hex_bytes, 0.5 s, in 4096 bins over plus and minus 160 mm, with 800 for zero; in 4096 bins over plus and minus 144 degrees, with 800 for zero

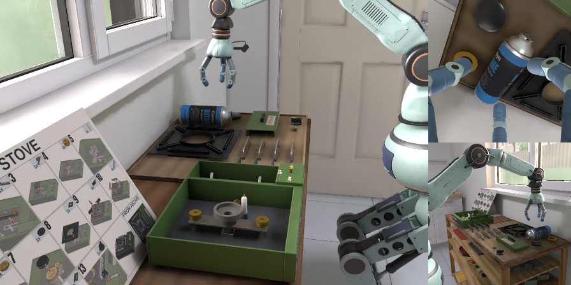R 8 339 1432, -7 100 2, -22 0 -97, 74, tips 0 -45 147, 39 22 147, -39 23 147. Base. Camera 497, -1 37 93, 100 3 0

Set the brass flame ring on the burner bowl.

8008008008008008007B88008008008008008008008008008015D5802
